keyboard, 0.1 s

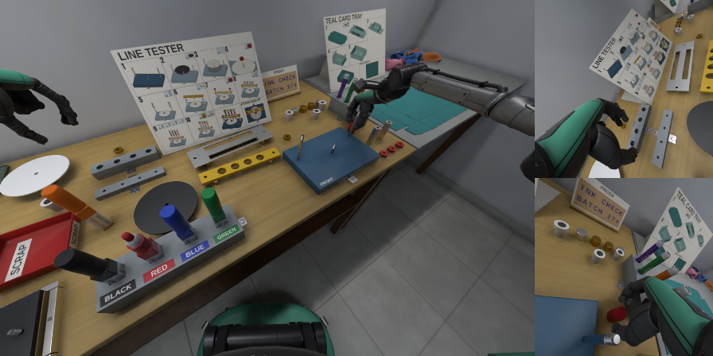R 321 380 570, 1 100 -1, -8 1 100, 38, tips 15 20 124, 24 73 126, 6 74 126, -10 40 66, -21 39 60. L -432 221 307, 0 100 -1, -17 0 -99, 47, tips 15 -16 124, 24 -78 125, 6 -78 125, -10 -40 66, -21 -39 59. Base. Camera 427, 0 78 63, 100 -1 0

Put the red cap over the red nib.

R> f4
